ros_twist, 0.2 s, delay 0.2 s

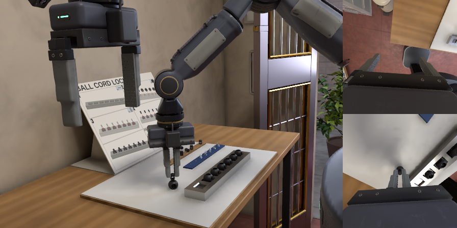R 526 -32 55, 0 0 -100, -81 -59 -1, 10. L 418 342 297, 0 0 -100, 0 -100 0, 110. Camera 151 675 369, 45 -87 -20, -89 -45 -5

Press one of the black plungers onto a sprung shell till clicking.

right_twist: {linear: {x: 0.000, y: 0.000, z: 0.000}, angular: {x: 0.00, y: 0.00, z: 0.00}}
right_gripper: {position: 0.007}
left_twist: {linear: {x: 0.000, y: 0.000, z: 0.000}, angular: {x: 0.00, y: 0.00, z: 0.00}}
left_gripper: {position: 0.110}
